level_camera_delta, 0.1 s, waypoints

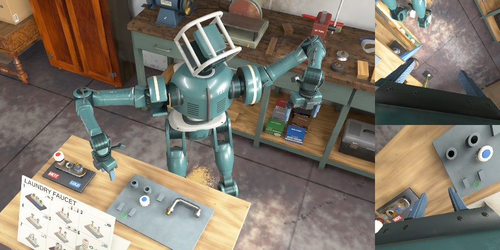R -351 1262 922, -1 100 1, 71 1 -71, 53. L 459 1060 1064, 0 100 0, 98 0 18, 110. Base. Camera 1384, -1 72 69, 100 1 0

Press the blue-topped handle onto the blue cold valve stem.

R593521455500500499500 L500500500 B500501500
